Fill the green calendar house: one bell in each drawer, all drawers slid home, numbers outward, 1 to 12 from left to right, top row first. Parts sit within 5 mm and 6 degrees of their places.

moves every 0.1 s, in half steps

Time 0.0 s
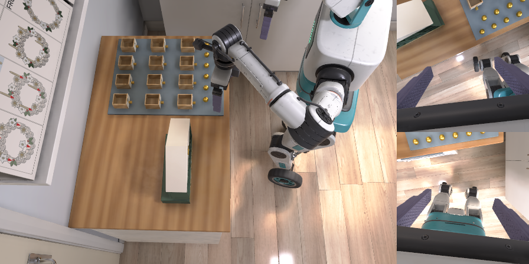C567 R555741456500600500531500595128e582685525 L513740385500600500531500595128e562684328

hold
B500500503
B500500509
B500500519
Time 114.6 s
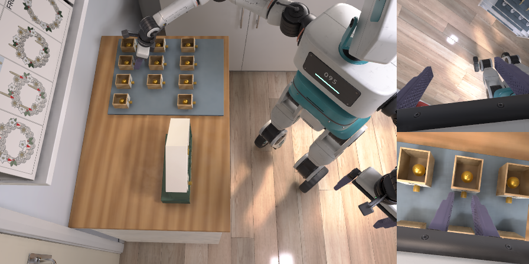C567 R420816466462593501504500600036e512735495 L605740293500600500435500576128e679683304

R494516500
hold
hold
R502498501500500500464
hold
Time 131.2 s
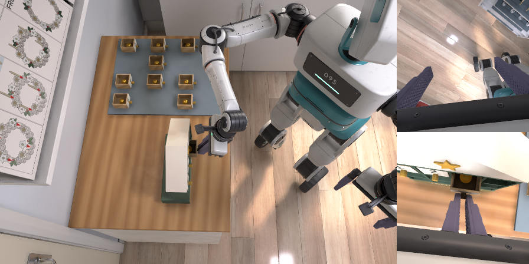C567 R494782350462593501502500600011e505723423 L605740292500600500435500576128e679683304

R464500502
R475500501500500500511
R487500500
hold
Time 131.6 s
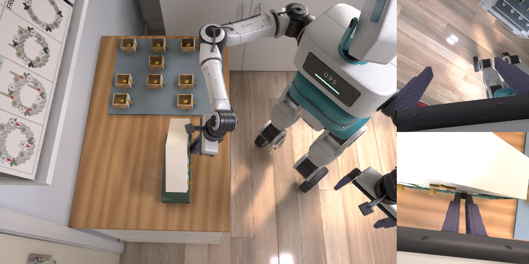C567 R487782350463593501502500600012e504723424 L605740293500600500435500576128e679683304

hold
hold
hold
R521498498
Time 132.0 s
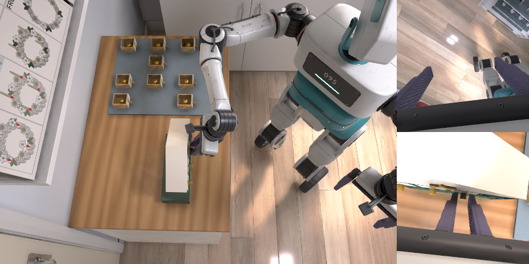C567 R487782350462593501503500600022e504723424 L605740293500600500435500576128e679683304

R542500500
R548502514
R540504533
R513508560
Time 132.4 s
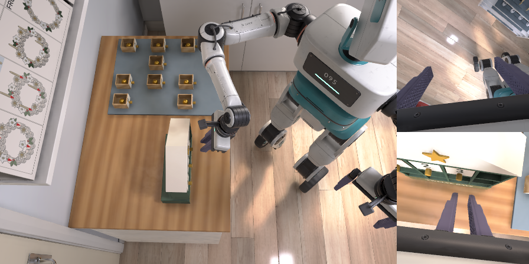C567 R496782355462592500502500600022e503723426 L605740292500600500435500576128e679683304

R489512584501502498514
R477516597
R473516603
R473514603502500501500
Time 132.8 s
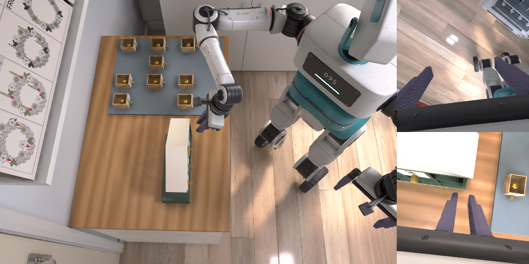C567 R491786376462593500503501600032e499725446 L605740293500600500435500576128e679683304

R473514603
R473514603
R473514603
R473514603
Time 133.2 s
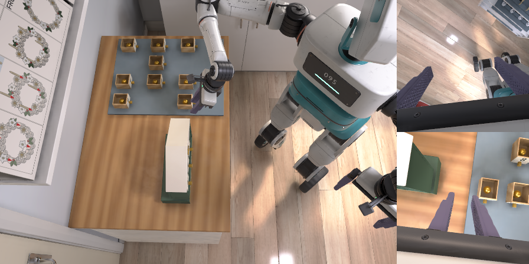C567 R485789399462592500503501600036e501728470 L605740293500600500435500576128e679683304

R474514601
R474514601
R473514603
R473514603
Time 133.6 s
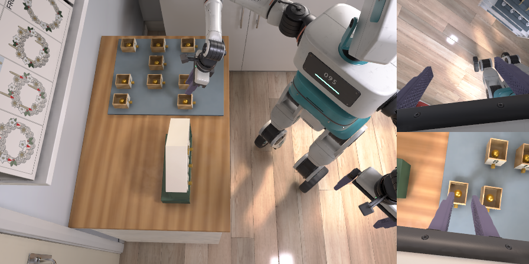C567 R480792422462592501503500600036e511731493 L605740293500600500435500576128e679683304

R471514602
R471514602
R472514600
R472512600
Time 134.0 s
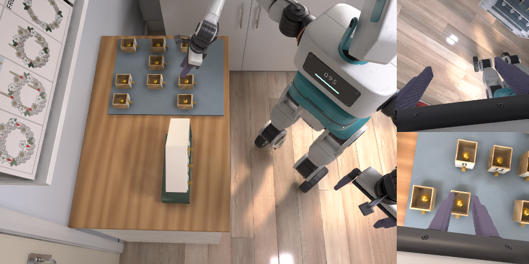C567 R474795441462593501503500600036e527732511 L605740293500600500435500576128e679683304

R471512602e570508550 Le501500498
R473514603
R474514601500500500500
R473514603
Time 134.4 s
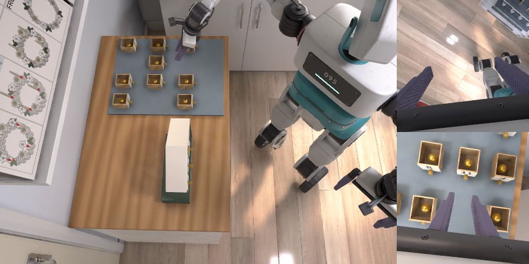C567 R468798464462593501502500600036e542733521 L605740293500600500435500576128e679683304

R471514602e550504521
R471518596e539506516
R472524588e523506507
R475528561
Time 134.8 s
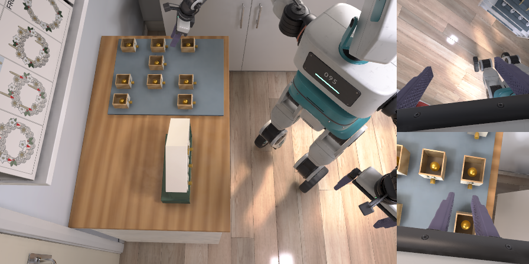C567 R462802485463593501502500600036e551734524 L605740293500600500435500576128e679683304

R482528532
R491518510
R498504501
R500500500
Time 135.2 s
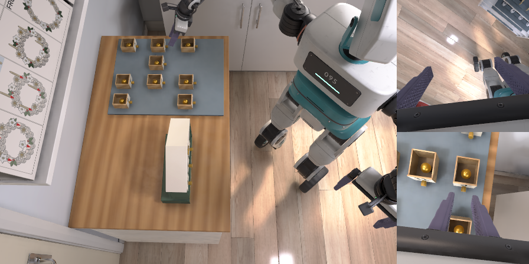C567 R459806490462593501503500600036e550734524 L605740293500600500435500576128e679683304

hold
R498502499
R494514500
R489530501
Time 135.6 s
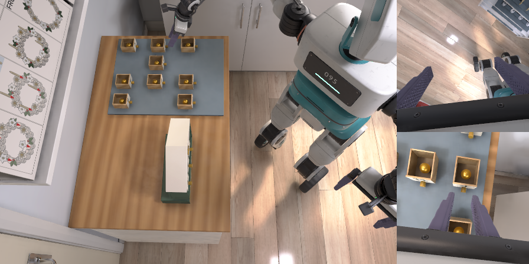C567 R458808490462593501503500600036e550734524 L605740293500600500435500576128e679683304

R485538500
R484540499
R485534500
R489526501
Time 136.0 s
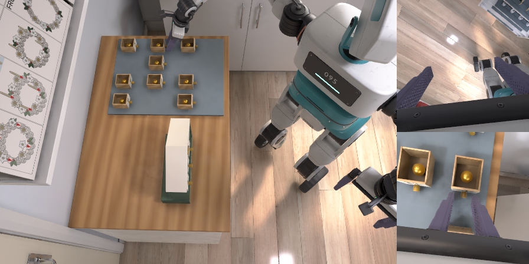C567 R455815489462593501503500600036e545733522 L605740293500600500435500576128e679683304

R496516501e491508495
hold
R500500500
R500498500500500500464
hold
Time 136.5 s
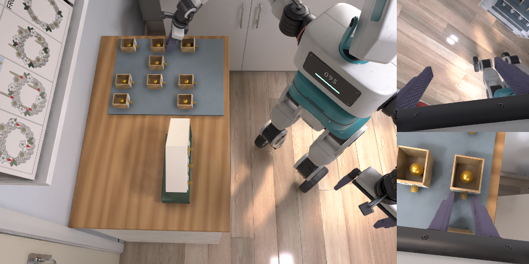C567 R455817490462593501503500600036e544734522 L605740293500600500435500576128e679683304

hold
hold
hold
hold
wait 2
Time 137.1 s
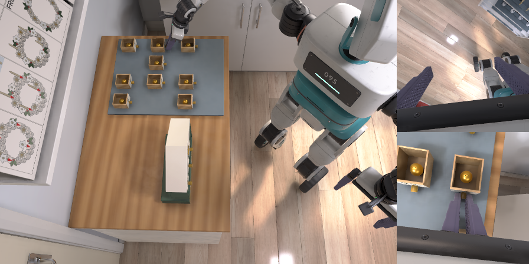C567 R455817490462593501503500600011e544734522 L605740293500600500435500576128e679683304

R498480499
R501458498
R507436492
R512426481
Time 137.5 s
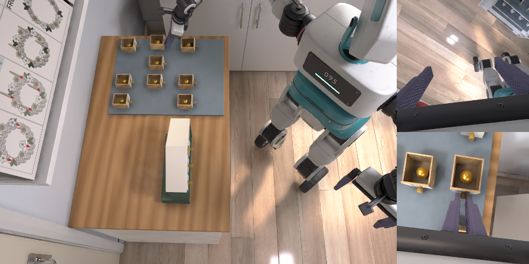C567 R455811489462593501503500600011e546734523 L605740293500600500435500576128e679683304

R525440453e502504501
R536462429500498500500e493506496
R542476417e485500493
R546484409e480494492
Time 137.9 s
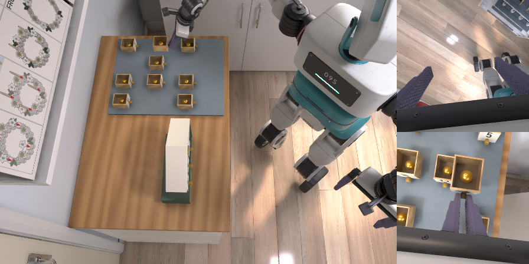C567 R462798475462592501502500600011e546734522 L605740293500600500435500576128e679683304

R547486408501498498500e469498486
R546486409499496498500e465500483
R546486409
R548486410500498500500
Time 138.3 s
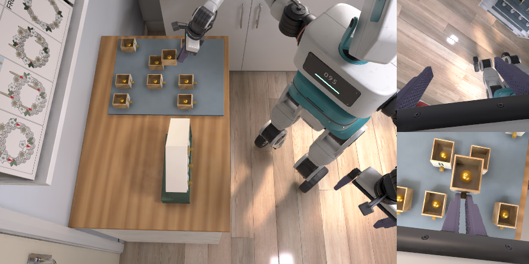C567 R471796457462593500501500600011e538733519 L605740293500600500435500576128e679683304

R548486410500498500500
R548486410
R546486409499498498500
R546486409501496498500
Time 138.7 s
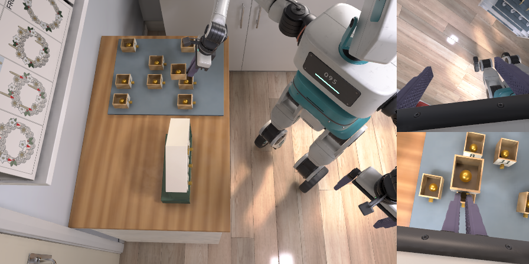C567 R482792437462592500500500600011e524732508 L605740293500600500435500576128e679683304

R546486409500496500500
R544486409
R542486408498498499500e440480407
R541486406498496499500
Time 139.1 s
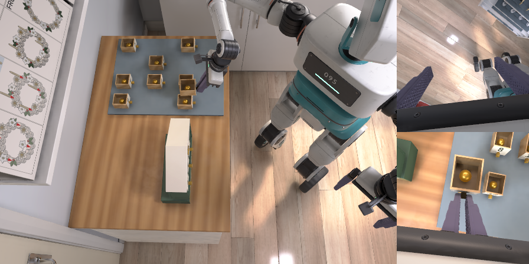C567 R493789415462593499497500600011e509729489 L605740293500600500435500576128e679683304

R540484408
R540486408
R537486405500498500500
R535486404
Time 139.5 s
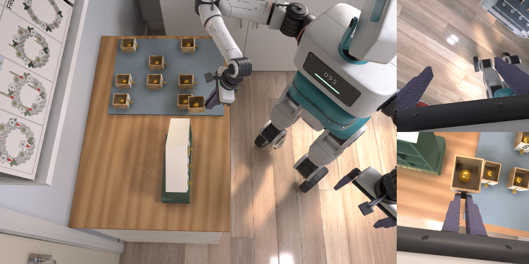C567 R501786397462593499496500600011e500725464 L605740293500600500435500576128e679683304

R535486404498498499500
R533486405498498499500
R523486411498496499500
R509486421e511484428
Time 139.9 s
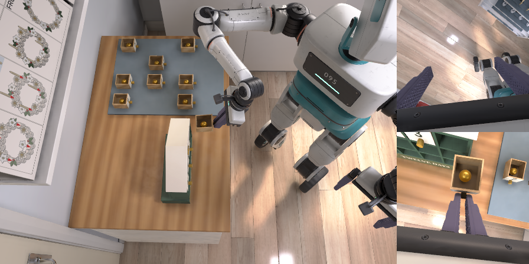C567 R509783373463593499495499600011e500723441 L605740293500600500435500576128e679683304

R490492449
R476496474
R481498492
hold
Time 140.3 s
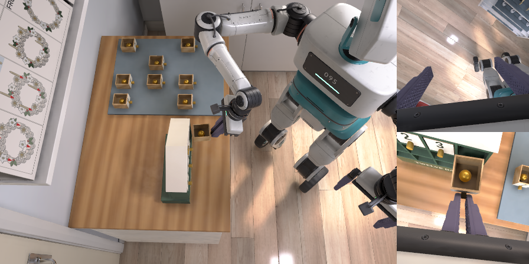C567 R506781366463593498494500600011e501722436 L605740293500600500435500576128e679683304

hold
R500500500
R498500501
R493500502
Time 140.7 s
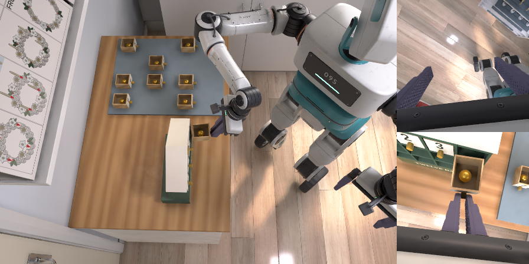C567 R505781366463593498494500600011e501722436 L605740293500600500435500576128e679683304

R487500502
R484500506
R484500506
R481500501500504500500
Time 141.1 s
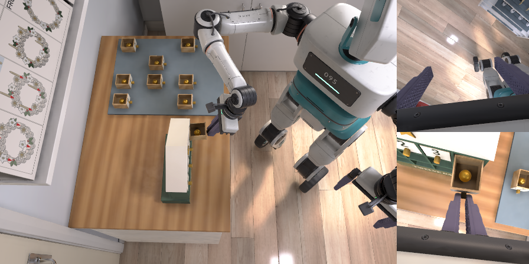C567 R502781367463593498494500600011e500722438 L605740293500600500435500576128e679683304

R479500494502510501500
R471502491501512502500
R461502492499510502500
R455500497
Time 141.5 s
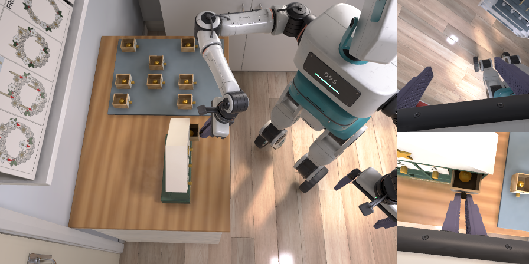C567 R494782365462593501502499600011e501722437 L605740293500600500435500576128e679683304

R454500501
R464500502
R477500501500502500511
R488500498
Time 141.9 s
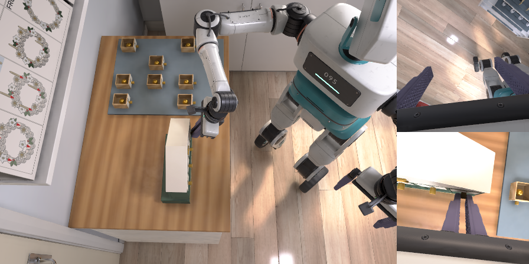C567 R487782365463593502503500600011e500723439 L605740293500600500435500576128e679683304

R496500499
hold
hold
hold
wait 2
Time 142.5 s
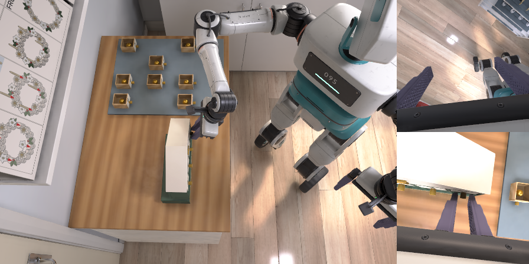C567 R487782365462593501503500600022e500723438 L605740293500600500435500576128e679683304

R521500500
R542500500
R547502512
R536504527
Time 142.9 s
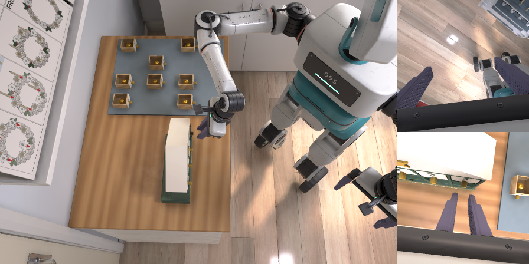C567 R493782366462593501503500600022e500723438 L605740293500600500435500576128e679683304

R505508552
R473512575500500500514
R456516589
R451516592501500498500
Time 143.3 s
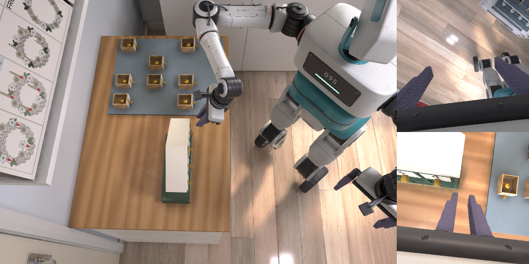C567 R491784381462592501503500600022e499725454 L605740293500600500435500576128e679683304

R449514593
R449514593
R447514593
R446514590
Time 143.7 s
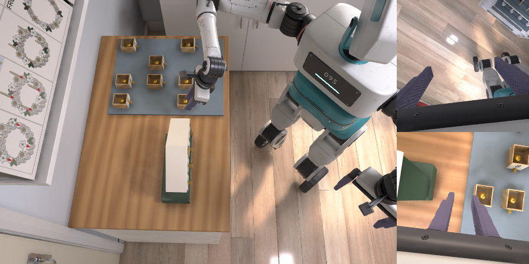C567 R479787402462593501503500600036e503728476 L605740293500600500435500576128e679683304

R448514591
R448514591
R445514592
R445514592
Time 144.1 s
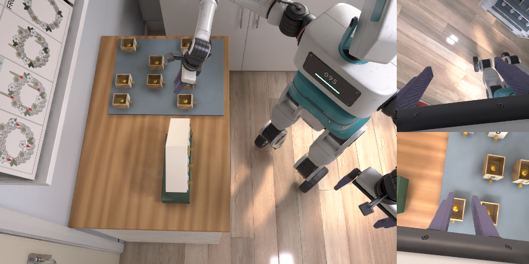C567 R467791422463593501503500600036e512730494 L605740293500600500435500576128e679683304

R446512590
R446512590
R446514590
R446514590
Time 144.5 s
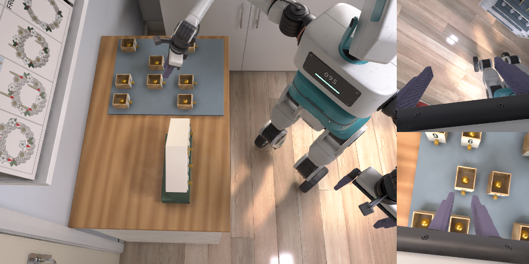C567 R455794442463593501503500600036e520732505 L605740293500600500435500576128e679683304

R445514592
R445514592
R448514591
R448514591
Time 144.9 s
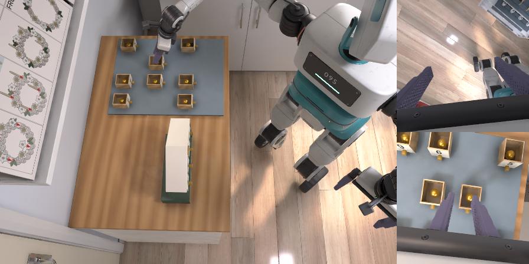C567 R444796460463593501503500600036e526732510 L605740293500600500435500576128e679683304

R446512590e507506506
R446514590
R446518588
R447522578
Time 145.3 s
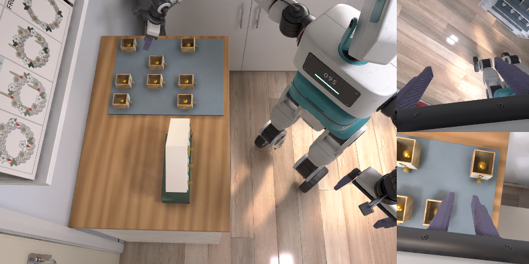C567 R431800483463593501503500600036e526732510 L605740293500600500435500576128e679684304

R459528552
R474528525
R487518509
hold
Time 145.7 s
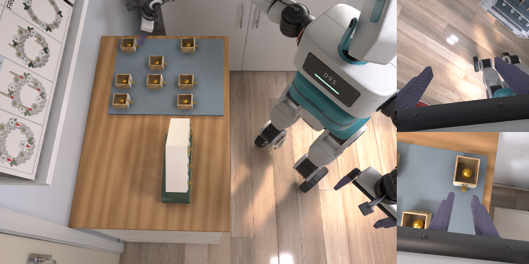C567 R425806490463593501503500600036e522733507 L605740293500600500435500576128e679684304

hold
hold
R494514498
R488530498
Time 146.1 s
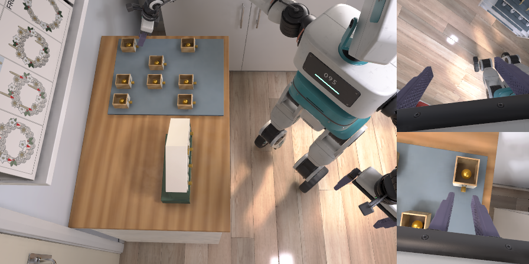C567 R424807490462593501503500600036e522733507 L605740293500600500435500576128e679684304

R484540499
R483540501
R485534500
R489528501
